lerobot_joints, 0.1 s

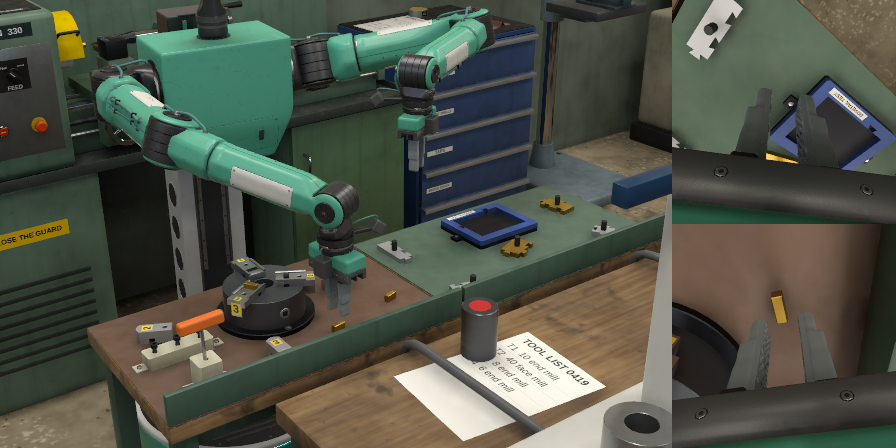R joints 93 2 -110 41 -73 79 -68, 781 -45 56, 0 1 -100, 97 24 0, 23. L joints 114 60 -106 117 -78 89 -88, 500 296 184, -1 0 -100, -59 81 0, 20. Torso joints 638. Camera 2175 -733 937, -82 40 -42, 45 89 -3
{"right_j1.pos": 92.9, "right_j2.pos": 2.4, "right_j3.pos": -110.3, "right_j4.pos": 40.9, "right_j5.pos": -72.6, "right_j6.pos": 78.6, "right_j7.pos": -67.7, "right_grip.pos": 21, "left_j1.pos": 113.6, "left_j2.pos": 60.3, "left_j3.pos": -106.2, "left_j4.pos": 117.4, "left_j5.pos": -77.6, "left_j6.pos": 88.8, "left_j7.pos": -88.3, "left_grip.pos": 18, "t1.pos": 637.6}

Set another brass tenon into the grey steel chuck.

{"right_j1.pos": 92.9, "right_j2.pos": 2.6, "right_j3.pos": -110.3, "right_j4.pos": 40.9, "right_j5.pos": -72.6, "right_j6.pos": 78.6, "right_j7.pos": -67.8, "right_grip.pos": 21, "left_j1.pos": 113.5, "left_j2.pos": 59.9, "left_j3.pos": -106.1, "left_j4.pos": 117.4, "left_j5.pos": -77.6, "left_j6.pos": 88.7, "left_j7.pos": -88.0, "left_grip.pos": 18, "t1.pos": 637.6}
